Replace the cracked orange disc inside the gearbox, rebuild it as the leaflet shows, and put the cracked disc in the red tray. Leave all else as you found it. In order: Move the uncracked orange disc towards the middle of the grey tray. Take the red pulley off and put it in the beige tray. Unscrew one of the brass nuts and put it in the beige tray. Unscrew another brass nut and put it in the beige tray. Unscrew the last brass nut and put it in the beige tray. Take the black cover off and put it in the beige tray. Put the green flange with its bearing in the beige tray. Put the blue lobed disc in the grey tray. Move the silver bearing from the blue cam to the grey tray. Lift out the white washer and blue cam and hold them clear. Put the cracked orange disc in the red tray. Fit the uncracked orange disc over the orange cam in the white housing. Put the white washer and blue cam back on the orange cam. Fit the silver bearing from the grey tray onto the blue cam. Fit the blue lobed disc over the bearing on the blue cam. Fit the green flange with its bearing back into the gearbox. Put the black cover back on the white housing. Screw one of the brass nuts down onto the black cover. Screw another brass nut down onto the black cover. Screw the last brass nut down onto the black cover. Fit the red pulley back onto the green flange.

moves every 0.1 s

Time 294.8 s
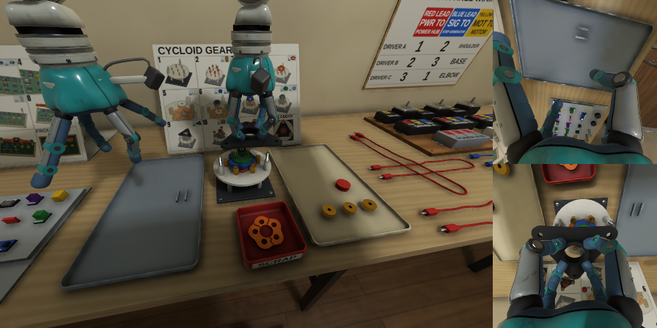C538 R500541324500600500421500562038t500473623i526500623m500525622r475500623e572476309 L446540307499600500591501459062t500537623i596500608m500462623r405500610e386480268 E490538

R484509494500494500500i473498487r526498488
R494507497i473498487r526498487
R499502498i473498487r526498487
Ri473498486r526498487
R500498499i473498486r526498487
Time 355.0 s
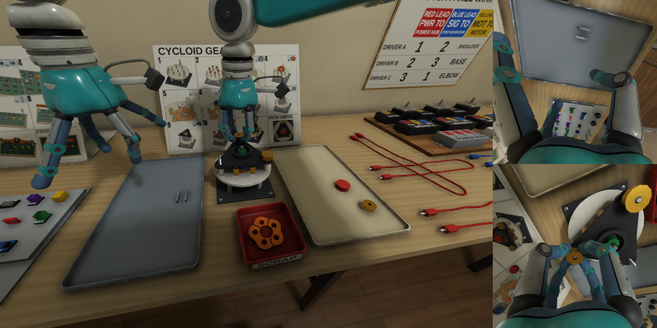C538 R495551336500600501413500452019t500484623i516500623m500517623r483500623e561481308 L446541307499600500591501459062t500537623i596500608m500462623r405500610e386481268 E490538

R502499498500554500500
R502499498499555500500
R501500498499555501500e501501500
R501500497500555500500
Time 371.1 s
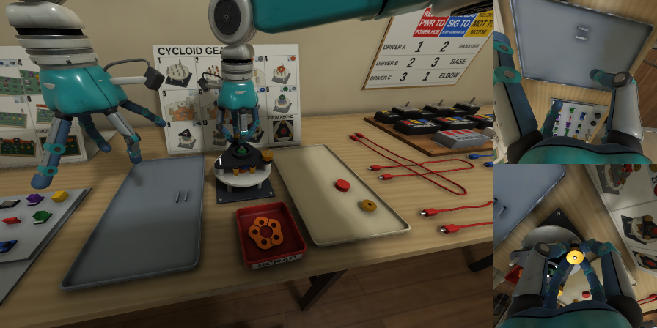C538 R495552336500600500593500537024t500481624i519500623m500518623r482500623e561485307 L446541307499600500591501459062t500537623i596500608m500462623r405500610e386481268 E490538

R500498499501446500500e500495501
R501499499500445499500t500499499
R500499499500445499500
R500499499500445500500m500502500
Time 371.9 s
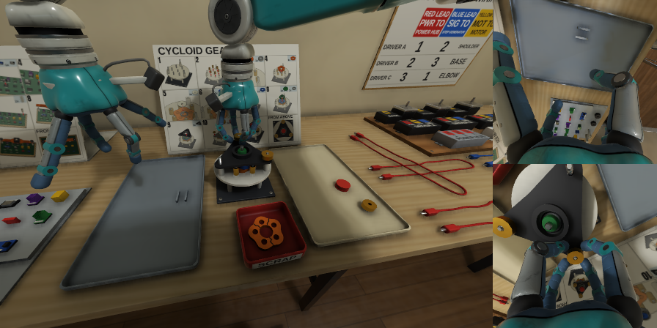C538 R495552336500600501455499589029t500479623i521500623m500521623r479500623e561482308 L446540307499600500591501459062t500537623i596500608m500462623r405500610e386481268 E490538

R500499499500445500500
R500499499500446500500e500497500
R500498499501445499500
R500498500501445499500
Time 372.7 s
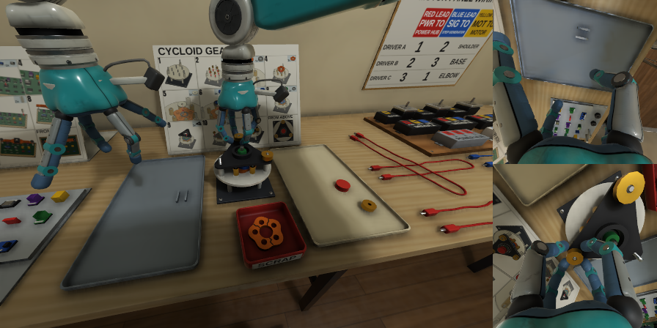C538 R495552336500600500410500457029t500479623i521500623m500521623r479500623e561481308 L446541307499600500591501459062t500537623i596500608m500462623r405500610e386481268 E490538

R500499499501446500500
R500499499500446499500
R500499499500445499500e498497500
R500498499500445500500
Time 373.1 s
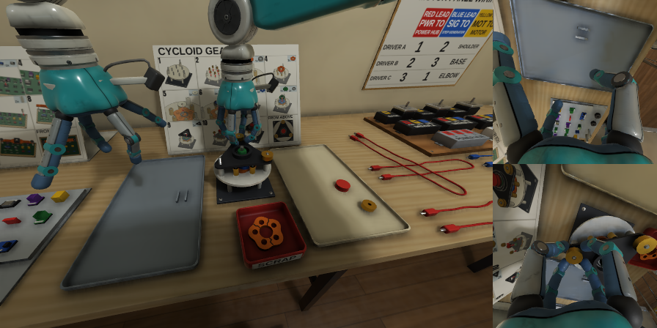C538 R495552336500600500481500402029t500479623i521500623m500521623r479500623e560481308 L446541307499600500591501459062t500537623i596500608m500462623r405500610e386481268 E490538

R501498499501445500500i501500500
R501499499501445500500
R500499500501445499500e499497500
R500499500500445499500
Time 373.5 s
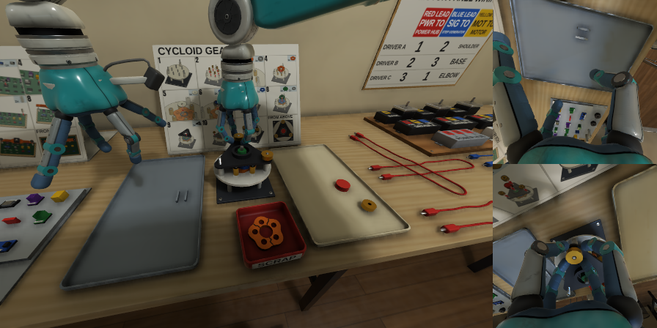C538 R495552336500600501560500420029t500479623i521500623m500521623r479500623e561480308 L446540307499600500591501459062t500537623i596500608m500462623r405500610e386481268 E490538

R500498499500450500500
R500498498500469500500
hold
R500499499500498500500
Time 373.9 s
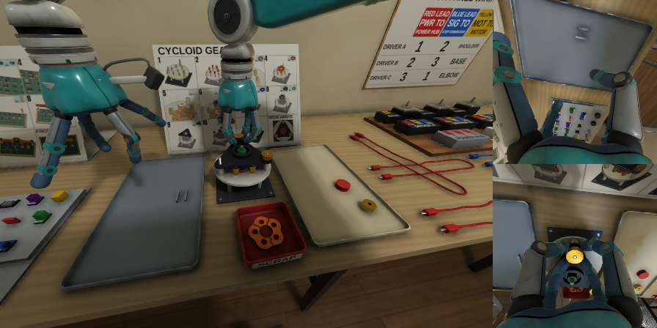C538 R495551336500600500585500448029t500479623i521500623m500521623r479500623e561480308 L446540307499600500591501459062t500537623i596500608m500462623r405500610e386481268 E490538

hold
hold
R500499500500502500500t500504500i496500500m500496500r503500500
R500499500500507500500i495500500m500495500r504500500
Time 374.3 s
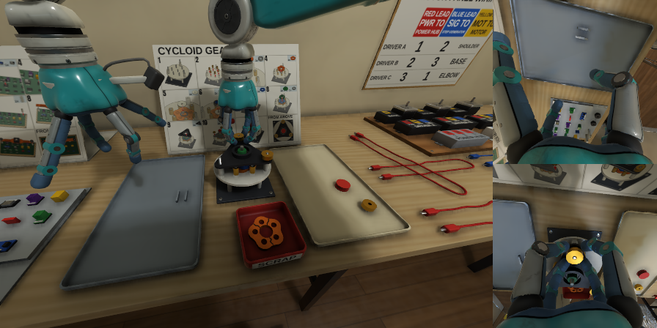C538 R495552336500600500584500446026t500481623i520500623m500520623r480500623e560480308 L446540307499600500591501459062t500537623i596500608m500462623r405500610e386481268 E490538

R500499499500524500500t500505500i495500500m500495500
R501499499500541500500t500499500i495500500m500495500r504500500e501498500
R501499499500550501500t500501499i498500499m500498499r501500499
R500499499500554501500t500507497i491500496m500492496r508500496
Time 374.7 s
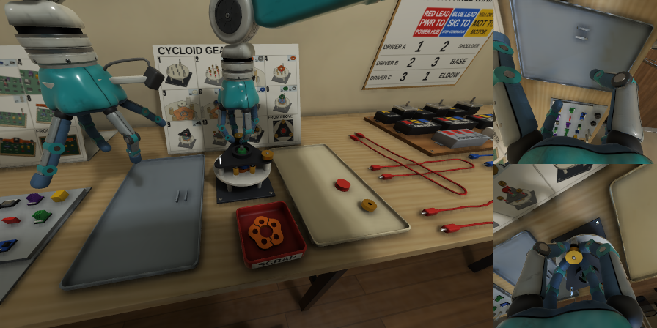C538 R495551336500600500537500407022t500481623i517500624m500517623r482500623e561480308 L446540307499600500591501459062t500537623i596500608m500462623r405500610e386481268 E490538

R500499499500555500500t500513494i485500492m500485492r516500492
R500498499500555500500t500515493i481500490m500482490r520500490e499499500
R500498499500555500500i481500490
R500498499500555500500i482500490m500482490
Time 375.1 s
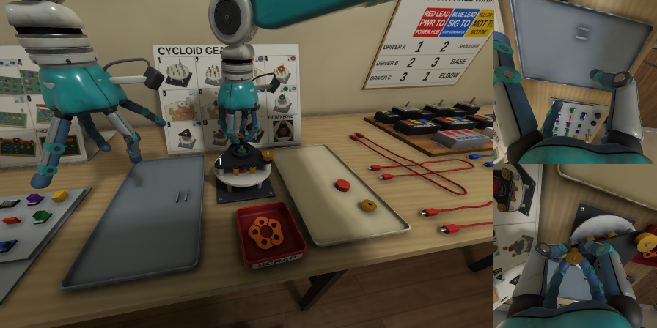C538 R495552336500600500456500410019t500483623i516500623m500516623r483500623e561480308 L446540307499600500591501459062t500537623i596500608m500462623r405500610e386481268 E490538

R500498499500555501500
R500498499500554501500e501501500
R500498499500555500500
R500498499500555500500
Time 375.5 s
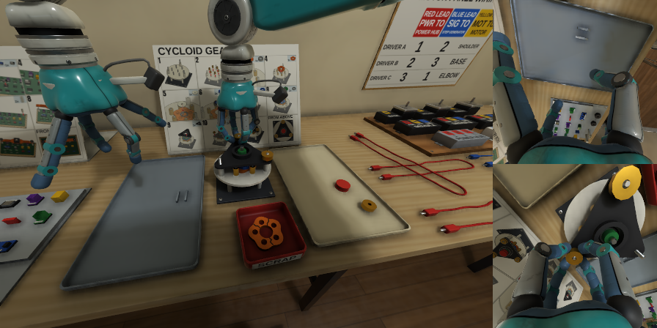C538 R495552336500600501404501471019t500483623i516500623m500516623r483500623e561481308 L446541307499600500591501459062t500537623i596500608m500462623r405500610e386481268 E490538

R501498499500555501500e502501500
R501498499500555501500
R501498499499554500500
R501498499499555500500e499500500
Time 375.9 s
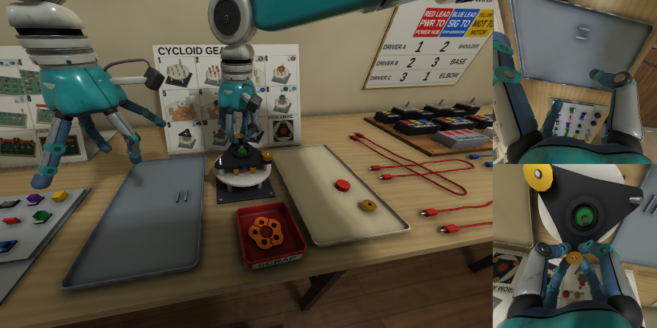C538 R495552336500600500414500551019t500484623i516500623m500516623r483500623e561482308 L446541307499600500591501459062t500537623i596500608m500462623r405500610e386481268 E490538

R501498499500555501500
R501498499500555501500
R501498499500555500500
R501498498500555500500e500501500
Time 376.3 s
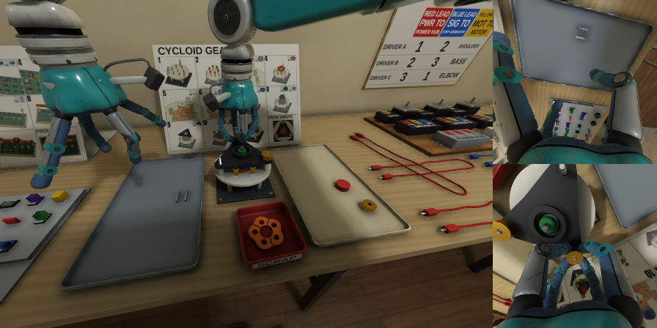C538 R495552336500600500479500598019t500484623i516500623m500516623r484500623e561483308 L446540307499600500591501459062t500537623i596500608m500462623r405500610e386481268 E490538

R501498498500555501500
R501498498500555501500
R501498498500555500500
R500498498500555500500e499500500
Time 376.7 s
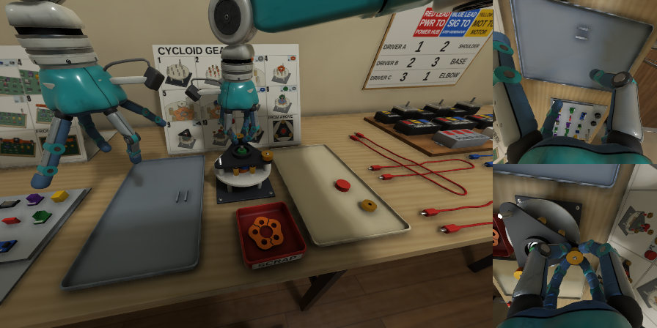C538 R495552336500600500559500581019t500484623i516500623m500516623r484500622e561484307 L446540307499600500591501459062t500537623i596500608m500462623r405500610e386481268 E490538

R500499498500554501500
R500499498500555501500
R500498498500555500500
R500498499500551500500e499501500
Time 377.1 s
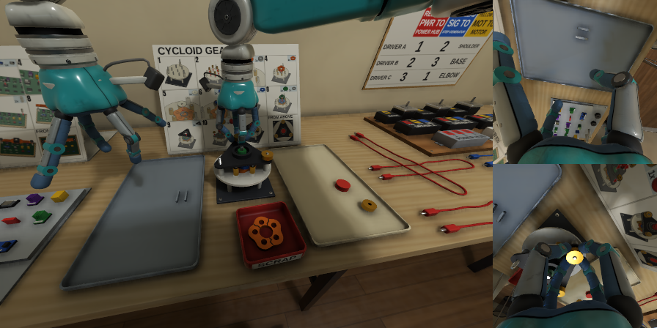C538 R495552336500600500599500513019t500483623i516500623m500516623r484500622e561485307 L446540307499600500591501459062t500537623i596500608m500462623r405500610e386481268 E490538

R500498499500532500500
hold
R500498499500502500500
hold
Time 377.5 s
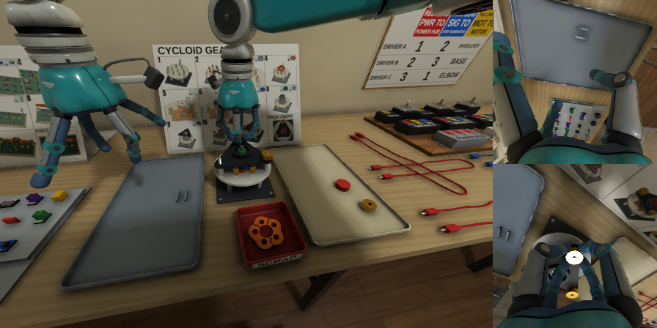C538 R495552336500600500600500494019t500483623i516500623m500516622r484500622e561485307 L446540307499600500591501459062t500537623i596500608m500462623r405500610e386481268 E490538

Rt500510495i486499493m499486493r514499493
R500498498501498500500t500503499i495500498m500495498r505500498
R500498498501493500500t500499500i501500500m500501500r499500500
R500498499500475500500t500498500i502500500m500502500r498500500
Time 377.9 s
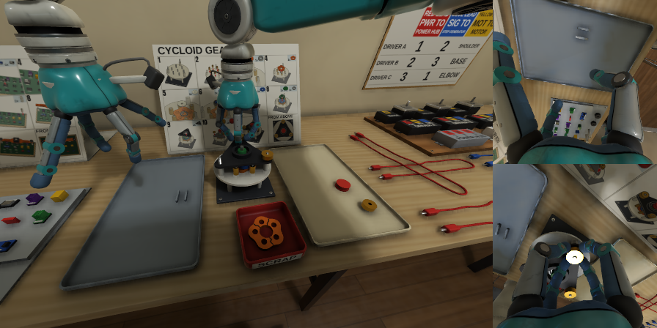C538 R495552336500600501600500498021t500482623i518500623m500517623r483500623e561485307 L446540307499600500591501459062t500537623i596500608m500462623r405500610e386480268 E490538

R500499499500455500500t500497500i502500500m500503500r497500500
R500499499500445500500
R500499499500443500500t500499500e498495501
R501499499501441499500
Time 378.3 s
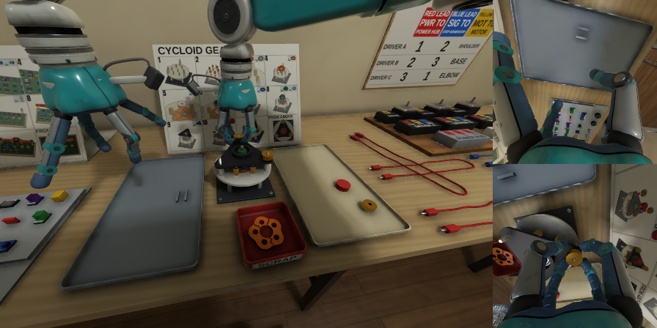C538 R494551336499600501566500575031t500475625i520500623m500520623r478500623e561484307 L446540307499600500591501459062t500537623i596500608m500462623r405500610e386481267 E490538

R504499498501440498500t500504498
R505500498500440499500t500504498
R501500499500441499500t500501500i501500500e500497500
R499499499500441499500
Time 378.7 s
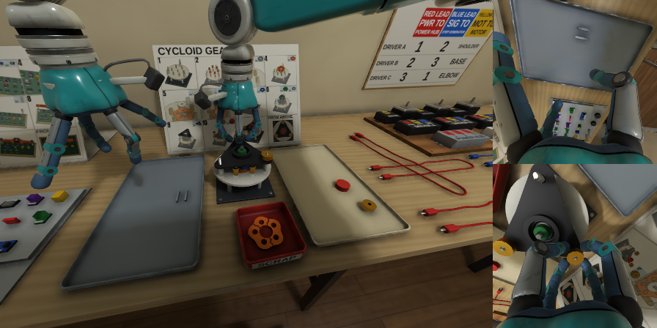C538 R495552336500600501494499600026t500481622i520500623m500520623r480500623e561483308 L446540307499600500591501459062t500537623i596500608m500462623r405500610e386481268 E490538

R500498499500441499500t500499501
R501499499500441500500
R502499499500441499500t500499500i498500499e501497500
R504500497500440498500i494500498
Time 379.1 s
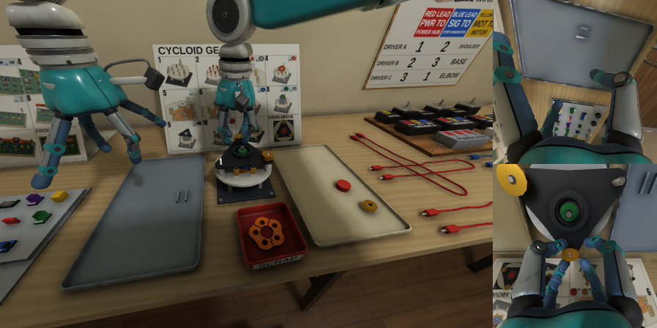C538 R494551336499600501413498549032t500474625i526500625m500520623r480500623e561482307 L446541307499600500591501459062t500537623i596500608m500462623r405500610e386481267 E490538

R508501496500440497500i492500497
R506500498500441499500t500504499i495500498e503498500
R500499500500441499500t500501500i499500499e500496500
R498499500500440500500
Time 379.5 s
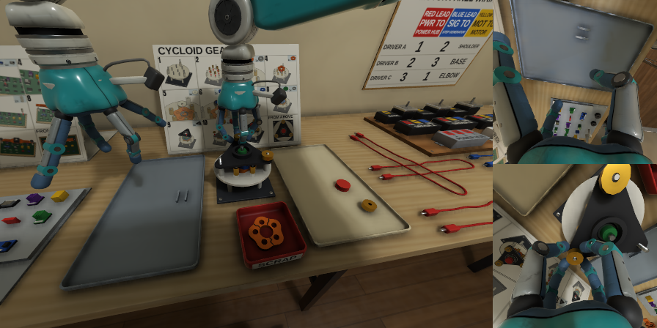C538 R495552336500600500403500474027t500480623i519500622m500520623r480500623e561481308 L446540307499600500591501459062t500537623i596500608m500462623r405500610e386481268 E490538

R500498499500440500500
R502499498501441499500i501500501e501497500
R504500497501441498500
R508500496500440497500m500492497
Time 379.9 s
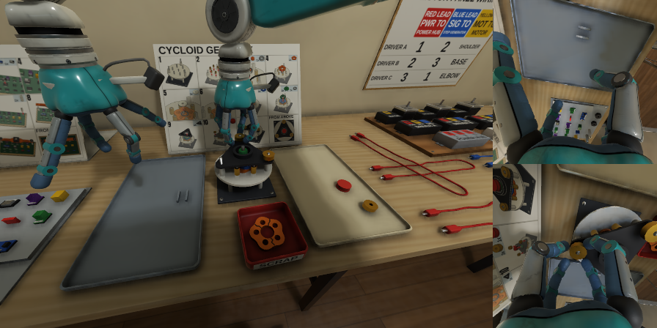C538 R494551336499600501459501409031t500479623i526500624m500524624r480500623e561480308 L446541307499600500591501459062t500537623i596500608m500462623r405500610e386481267 E490538

R510500497500440498500i494500499
R501499499500439499500m500498499e500498500
R498499500500444499500i499500500m500501500
R500499499500466500500i501500500
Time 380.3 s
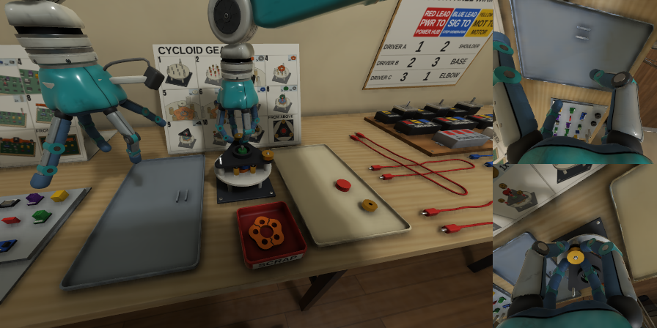C538 R495552336500600501544501410026t500479623i520500623m500519622r479500623e561480308 L446540307499600500591501459062t500537623i596500608m500462623r405500610e386481268 E490538

R502499498500487500500i501500500
hold
hold
hold
hold
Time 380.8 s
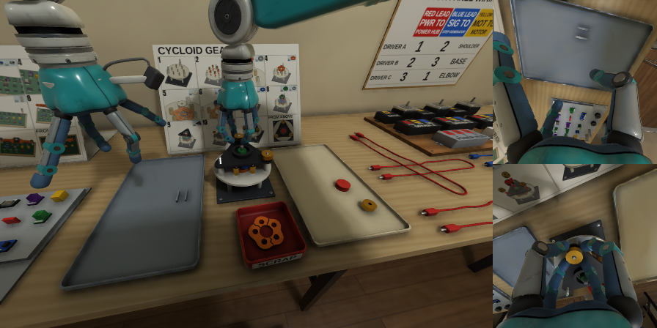C538 R495552336500600500554500416027t500479623i521500623m500520622r480500623e561480308 L446540307499600500591501459062t500537623i596500608m500462623r405500610e386481268 E490538

R500499499500502500500t500505500i495500500m500497501r504500501
R500499499500507500500
R500499499500524500500t500505500i495500500m500496501
R501500499500542500500t500500499i499500500m500495500r501500500e499499500
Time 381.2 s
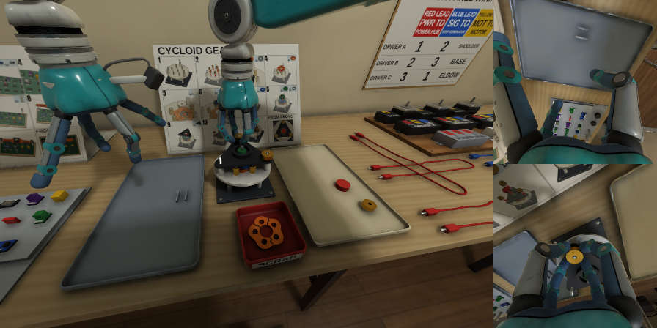C538 R495551336500600500539500408023t500482624i518500624m500518623r483500624e561480308 L446540307499600500591501459062t500537623i596500608m500462623r405500610e386481268 E490538

R501500499500552500500m500494500
R501500499500555500500t500509496i490500495m500492496r510500495
R500500500500556501500t500516493i481500490m500484491r520500490
R500500500500556501500t500521490i476500486m500478486r527500484e501501500
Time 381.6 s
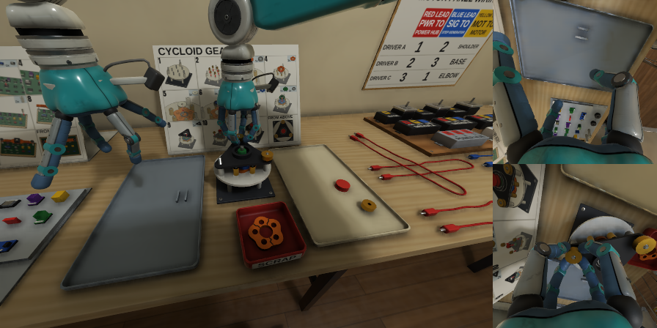C538 R495552336500600500471500404020t500482623i516500623m500515623r482500623e561481308 L446541307499600500591501459062t500537623i596500608m500462623r405500610e386481268 E490538

R500499500500556500500
R501499500500556500500
R501499500500556500500i479500488r526499485
R501499500500556501500r526499485e501501500
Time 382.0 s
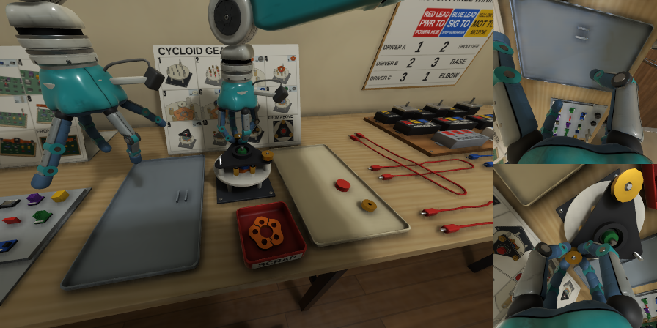C538 R495552336500600501409500458019t500483623i515500622m500515623r483500623e561482308 L446540307499600500591501459062t500537623i596500608m500462623r405500610e386481268 E490538

R501499500500556501500
R502499500500556500500
R501499498499556500500i476499486m499478486r524499485e501501499
R500500494499556501500i472499485m499479487r518499489
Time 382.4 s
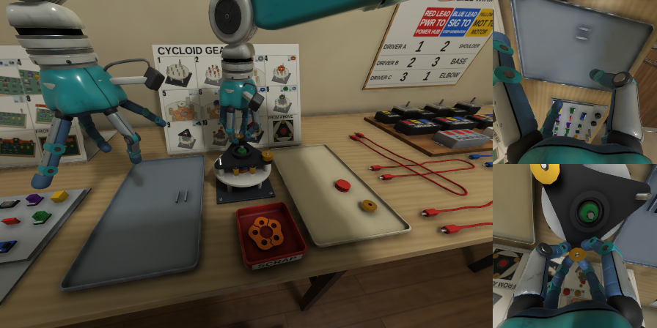C538 R495552337500600501413500549017t500484623i521500624m500515623r488500622e561482308 L446541307499600500591501459062t500537623i596500608m500462623r405500610e386481267 E490538

R499500494499556501500
R498500495499555501500i472499485m500478486r519499488e499501500
R498500496500555501500t500517490i473499485r519499488
R497500496500556501500i472499485m501478486r519499488
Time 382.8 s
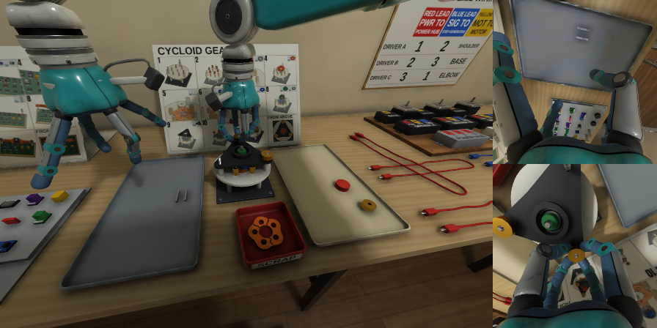C538 R496552337500600501468500595018t500484623i520500623m500515623r487500622e561482308 L446540307499600500591501459062t500537623i596500608m500462623r405500610e385481268 E490538

R497500497500556501500i472499485m501478487r519499489
R497500498500555501500i472499484m502478486r518499488
R497500499500555501500i472499484m502478486r518499489e497502500
R497500500500556501500i472499484m502478486r518499489
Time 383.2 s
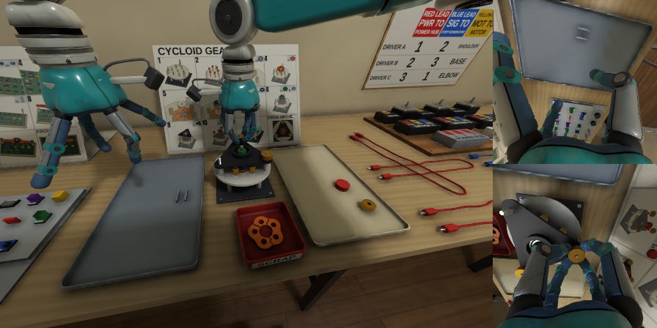C538 R496552336500600500558500581018t500484623i520500624m500516623r487500622e561484308 L446540307499600500591501459062t500537623i596500608m500462623r405500610e385481268 E490538

R498500501500556501500i472499484m503477486r518499489
R499500501500552501500t501517491i473499484m503477486r519499489
R499500501500533500500t501517491i472499484m503477486r520499489
Rt501517491i474499485m503476486r522499488
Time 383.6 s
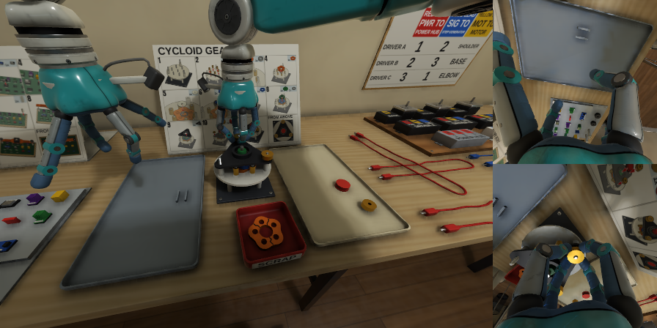C538 R495552336500600500596500528018t500484623i518500623m500516623r485500622e561485307 L446540307499600500591501459062t500537623i596500608m500462623r405500610e386481268 E490538

R501499500501503500500t501516491i474499484m503476485r522499487
Rt501515491i474499484m503475485r522499487
Rt501515491m504475485r521499487
R501500501500503500500t501515491m504475485r521499487
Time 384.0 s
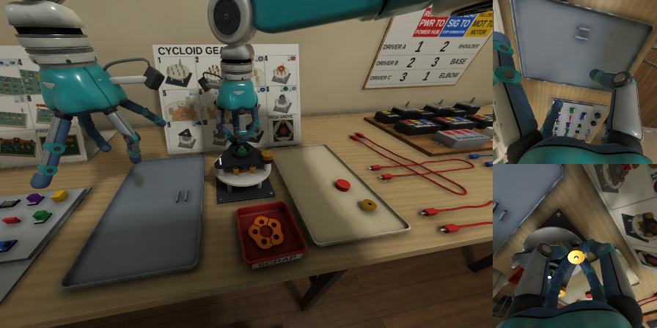C538 R495552336500600501597500524018t500485623i518500623m500517623r486500623e561485307 L446540307499600500591501459062t500537623i596500608m500462623r405500610e386481268 E490538

R501500501500514500500t501515491m504475485
R501499500500524500500t501515491m504475485e500499500
R501499500500518500500t501516491i473500483m504475485
Rt501517491i474500484m504476485
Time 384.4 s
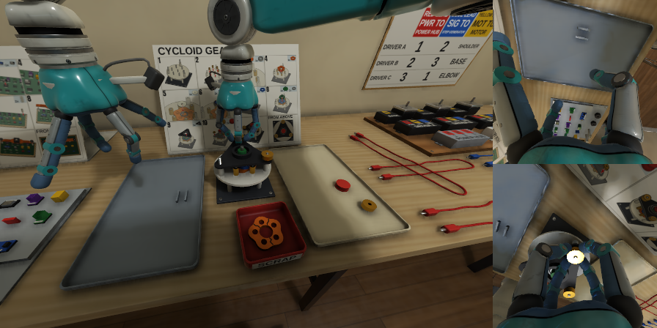C538 R495552336500600500600500501019t500484623i517500623m500516623r485500623e561485307 L446540307499600500591501459062t500537623i596500608m500462623r405500610e386481268 E490538

Rt501517491m504476485
Rt501517491m504476485
Rt501513494i480500489m502481490r517500491
Rt500504498i493500497m501493497r506500497
Rt500499500i501500500m500501500r499500500
Rt500498500i502500500m500502500r498500500
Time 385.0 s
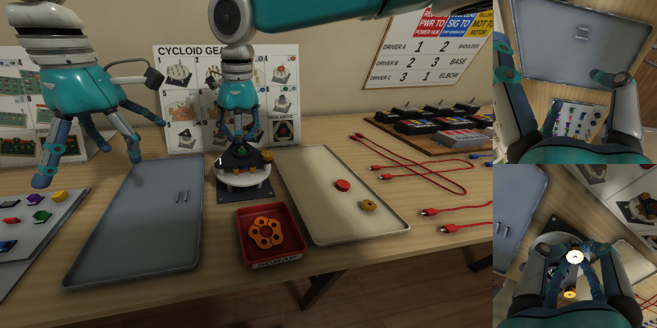C538 R495552336500600500600500500022t500482624i518500623m500517623r483500623e561485307 L446540307499600500591501459062t500537623i596500608m500462623r405500610e386481268 E490538

Rt500497500i503500500m500503500r497500500
Rt500497500i504500500m500504500r496500500
Rt500496499i504500500m500506500r494500500
Rm500504500r493500500
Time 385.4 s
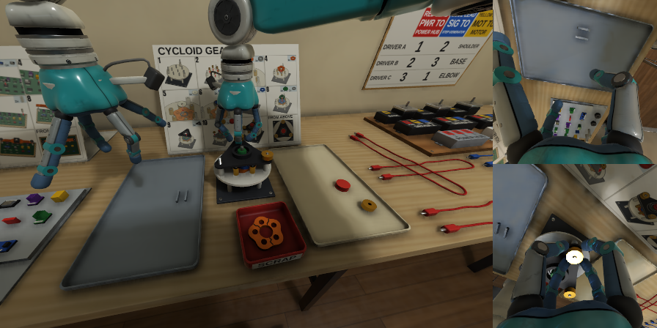C538 R495552336500600500600500499030t500478623i522500623m500522623r480500622e561485307 L446540307499600500591501459062t500537623i596500608m500462623r405500610e386481268 E490538

Rt500498500r493500501
hold
R500497499r495500501
R501487498500498500500
R504477496500493500500r496500502
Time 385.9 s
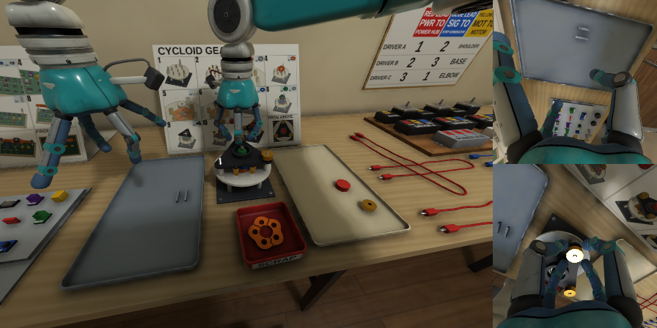C538 R495550336500600500600500501033t500477623i523500623m500523623r475500623e562484308 L446540307499600500591501459062t500537623i596500608m500462623r405500610e386481268 E490538

R514476491500477500500r501500501
R524482487500461500500r503500500
R529490484500452500500e535490501
R531496483500448499500e535492499
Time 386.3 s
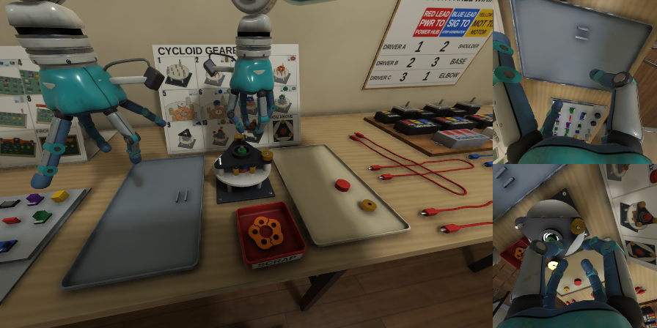C538 R504543331500600501587500550033t500477623i523500623m500523623r475500624e573479309 L446540307499600500591501459062t500537623i596500608m500462623r405500610e386481268 E490538

R531498483500447499500e534495497
R531499483500447500500e532494496
R531499483500447500500
R531499483499447499500
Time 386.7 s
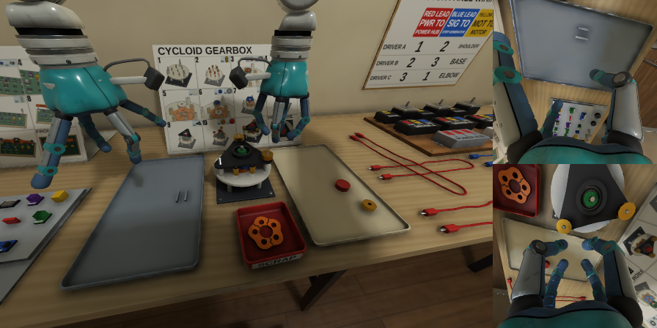C538 R518542325499600501524499597033t500477623i523500623m500523623r476500623e588476307 L446540307499600500591501459062t500537623i596500608m500462623r405500610e386481268 E490538

R533501481499447499500r501500500
R537505480500450499500
R540512478500459500500
R541519477500469500500e537500482
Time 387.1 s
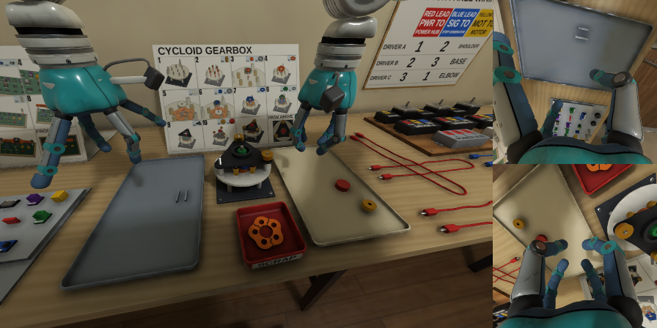C538 R534545316499600501454499589033t500477623i523500623m500523623r477500623e604476301 L446540307499600500591501459062t500537623i596500608m500462623r405500610e386481268 E490538

R542522477500476499500
R541523478500480499500
R539522479500482500500
R536521480500484500500
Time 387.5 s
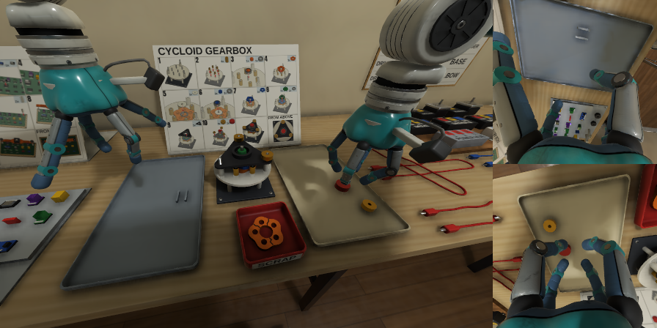C538 R552556307500600501427499569033t500477623i523500623m500523623r477500623e619476292 L446541307499600500591501459062t500537623i596500608m500462623r405500610e386481268 E490538

R530517483499487500500
R523512487499490500500
R513506493500494500500
hold
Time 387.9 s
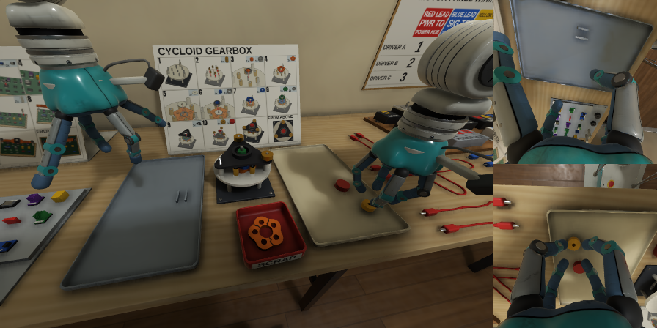C538 R562562301500600500417500556033t500477623i523500623m500523623r477500623e626477285 L446541307499600500591501459062t500537623i596500608m500462623r405500610e386481268 E490538

hold
hold
hold
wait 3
R500507500
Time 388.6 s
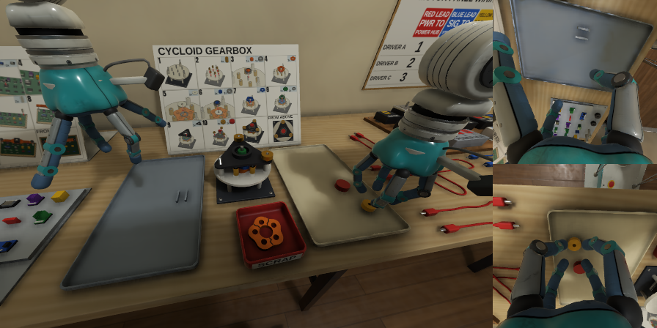C538 R562562302500600500417500556033t500477623i523500623m500523623r477500623e626477285 L446541307499600500591501459062t500537623i596500608m500462623r405500610e386481268 E490538

R500514501
R501515501
R500513500
R500509499
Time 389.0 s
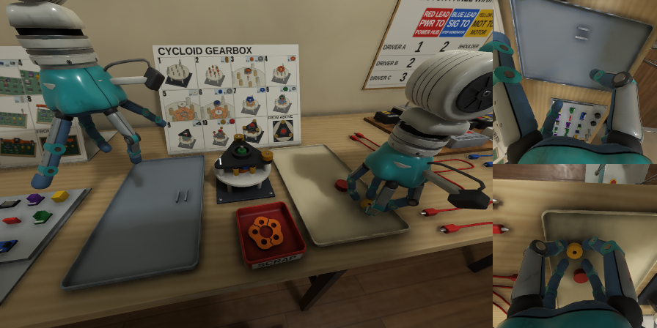C538 R562569302500600500417500556033t500477623i523500623m500523623r477500623e625481286 L446541307499600500591501459062t500537623i596500608m500462623r405500610e386481268 E490538

R500506499
hold
R500500500
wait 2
Rt500505500i496500500m500497500r505500500
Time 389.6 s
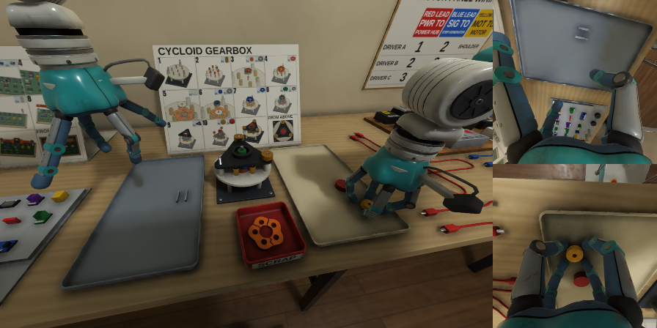C538 R562571302500600500417500556033t500477623i523500623m500523623r477500623e624482286 L446541307499600500591501459062t500537623i596500608m500462623r405500610e386481268 E490538

Rt500506500i495500500m500496500
Rt500506500i495500500m500496500r506500500
Rt500502500i495500500m500496500r506500500
Rt500499500i494500500m500496501r506500500
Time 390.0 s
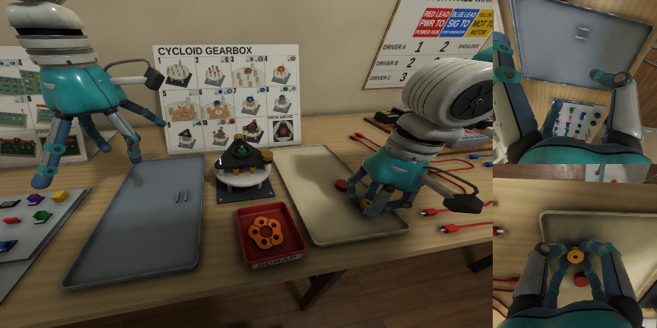C538 R562571302500600500417500556024t500482624i519500623m500520623r482500624e624482286 L446541307499600500591501459062t500537623i596500608m500462623r405500610e386481268 E490538

Ri499500499m500495500r501500499
Rt500504498i495500497m500496498r506500497
Rt500510496i487500493m500489494r513500493
Rt500515493i480500490m500483490r520500489
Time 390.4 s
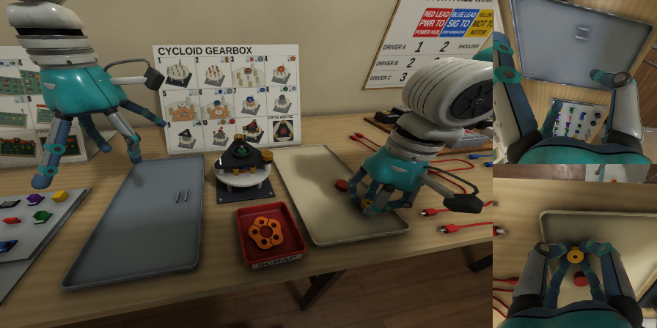C538 R562571302500600500417500556021t500483623i518500623m500517623r484500623e624482286 L446541307499600500591501459062t500537623i596500608m500462623r405500610e386481268 E490538

Rt500514493i479500489m500481489r521500488
R500498499m500482490
R500495499
R500492499
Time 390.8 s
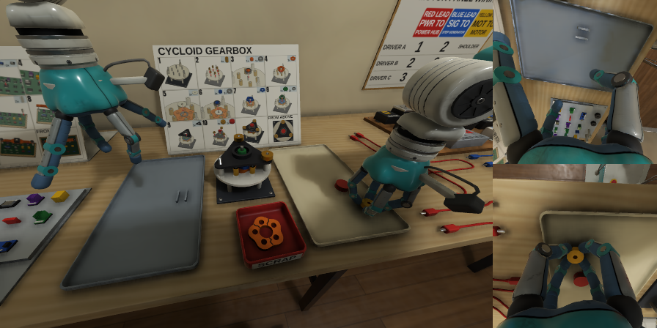C538 R562570302500600500417500556019t500484623i517500623m500517622r484500623e625482286 L446541307499600500591501459062t500537623i596500608m500462623r405500610e386481268 E490538

R500489499
R500487499
R500486499
R500486499
